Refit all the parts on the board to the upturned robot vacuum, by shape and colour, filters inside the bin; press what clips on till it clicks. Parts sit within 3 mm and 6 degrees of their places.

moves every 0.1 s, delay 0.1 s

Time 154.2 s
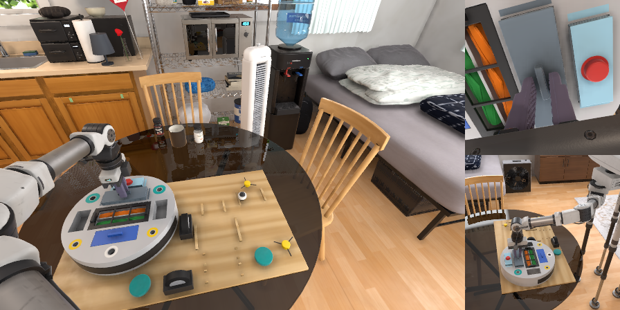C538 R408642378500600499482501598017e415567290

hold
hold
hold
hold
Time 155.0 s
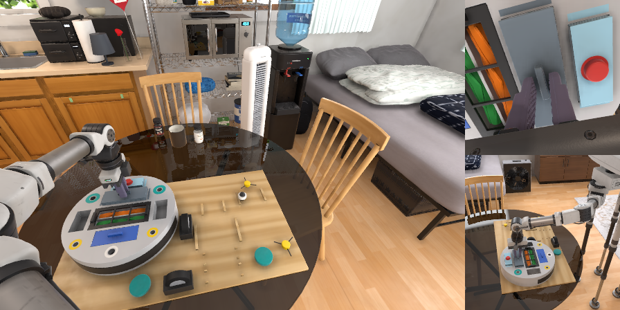C538 R408642378500600499482501598017e415567290

hold
hold
hold
hold
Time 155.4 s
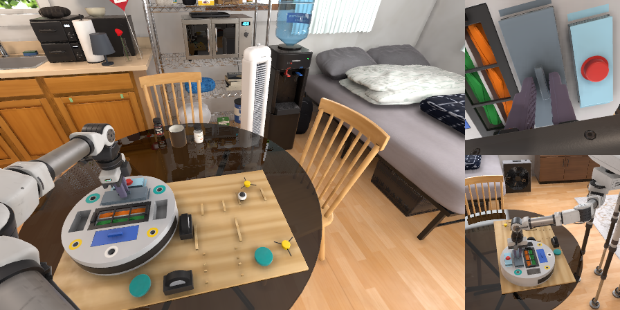C538 R408642378500600499482501598017e415567290

hold
hold
hold
hold
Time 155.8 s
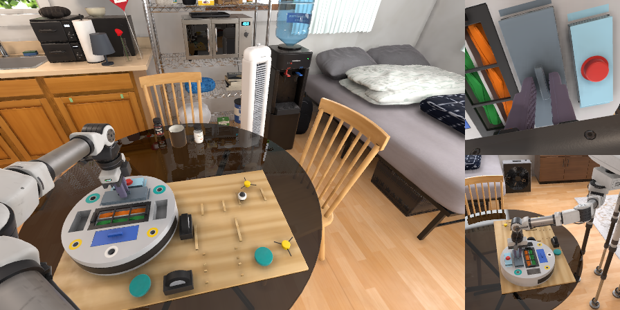C538 R408642378500600499482501598017e415567290

hold
hold
hold
R501491500
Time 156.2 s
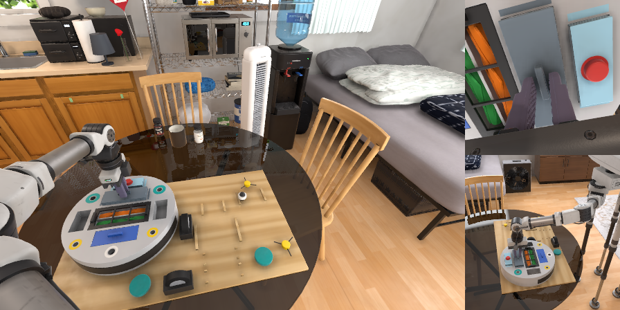C538 R408642378500600499482501598017e415567290

R504482499
R512479495500502500500
R522482491500505500540
R536488486500507500540
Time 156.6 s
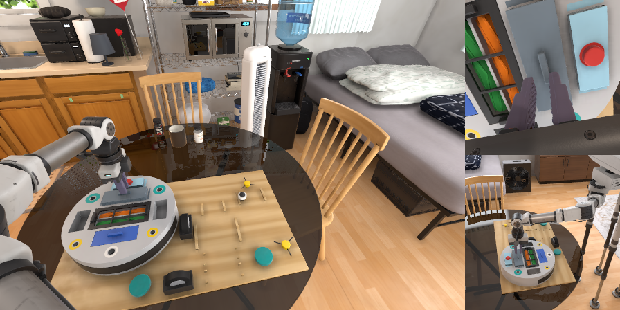C538 R412634377500600499485500599017e415562288

R545493482500509500540
R551499480500510500540
R552501480500510499531
R554505479499510499500
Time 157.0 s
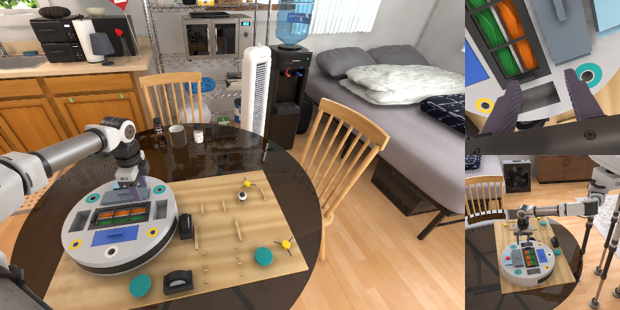C538 R432633369499600500498500600064e414556283

R553506479499510500500
R553507479500510500500
R553508479500510499500e499506503
R552509479500510499500e497516506
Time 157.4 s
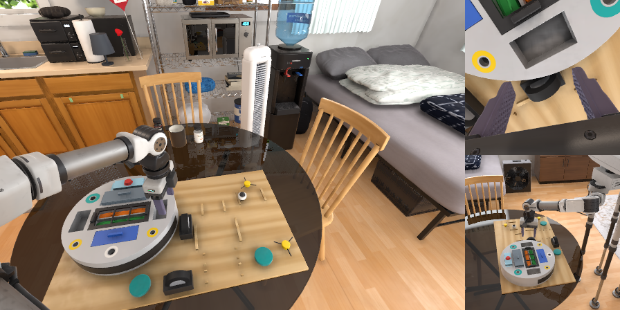C538 R454636360499600500513500599066e415554283

R552511479500510499500e500513510
R552511480500510499500e505504514
R553510480499510500500e508502519
R552511479499510500500e511503523
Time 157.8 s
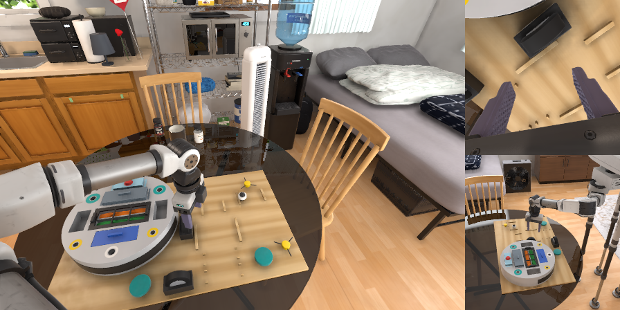C538 R476640352500600500527500596066e416558288

R552511479500510500500
R552511479500510499500
R552511479500510499500
R551512479500510500500
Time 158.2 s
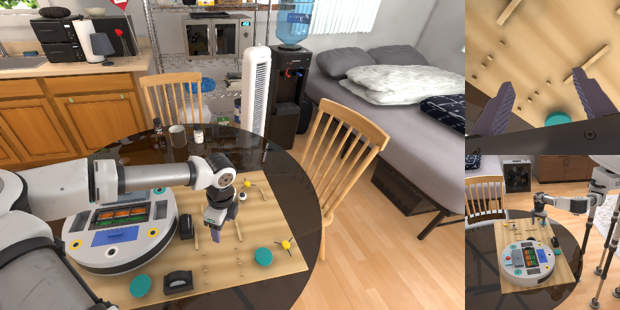C538 R497645343500600500540500591066e423559300

R551512480500510500500
R548512481499509499500
R542511483499508499500
R531509487500506500500
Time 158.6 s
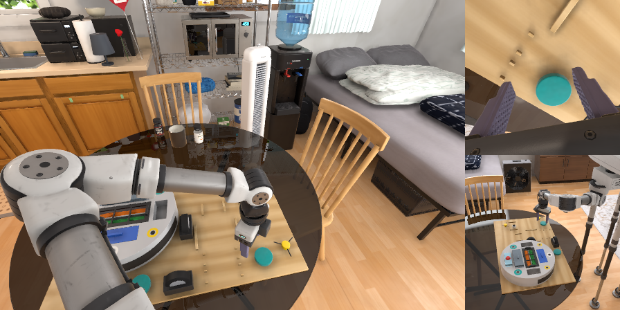C538 R516650335500600499552501585066e434562313

R521507492500504500500
R511505496500502500500
hold
hold
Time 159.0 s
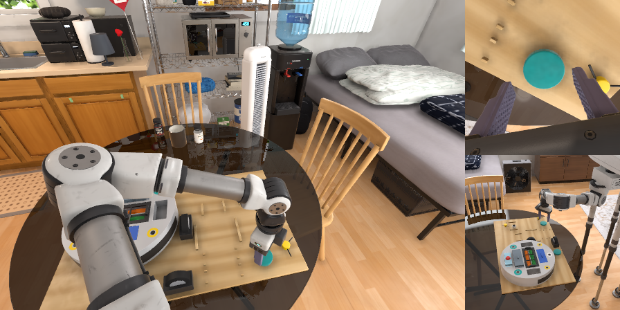C538 R522652333499600500555501583066e439563318

hold
hold
hold
R500510501
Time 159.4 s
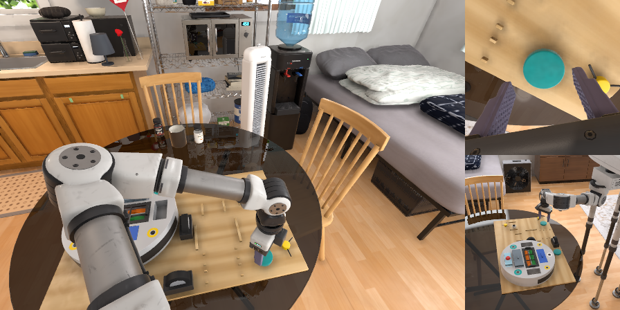C538 R522652333500600500555501583066e439563317

R501519501
R501521501
R500516501
R500509500
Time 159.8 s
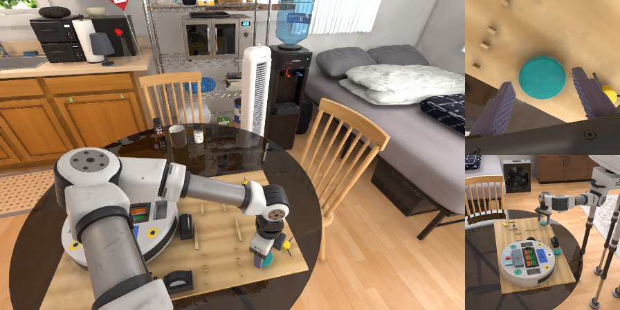C538 R522659333500600499555501583066e440568319

hold
hold
R500500500500500500460
R500500500500500500460
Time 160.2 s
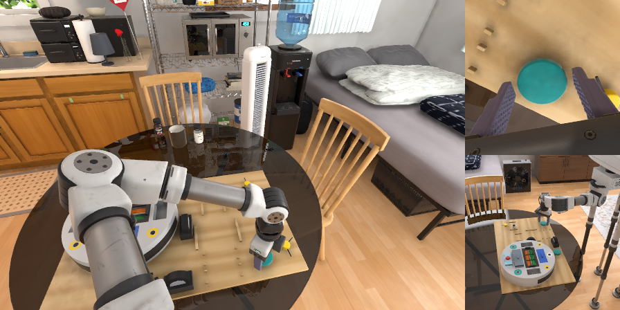C538 R522660333500600500555501583066e440568320

R500500500500500500460
hold
R499500499500500500460
R499500500500500500490
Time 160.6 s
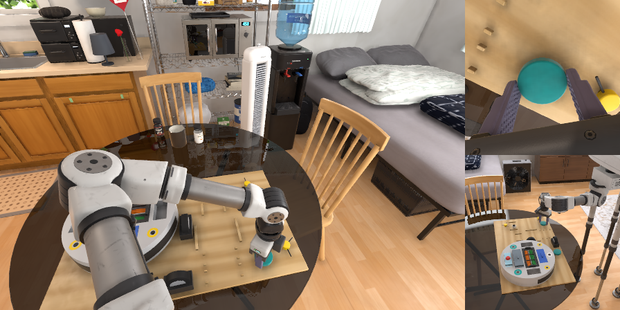C538 R522660333500600500555500583052e440568319

R500500500500500500490
R500500500500500500490
hold
hold
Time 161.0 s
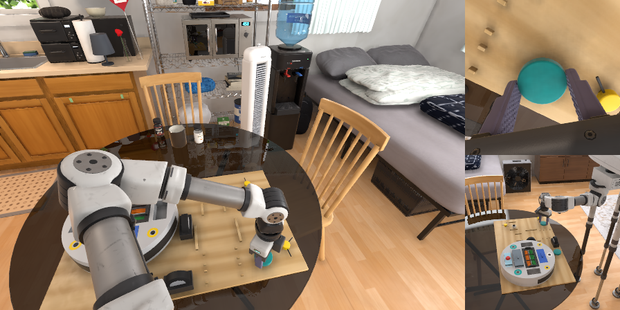C538 R522660333500600500555500583052e440568319

hold
hold
hold
hold
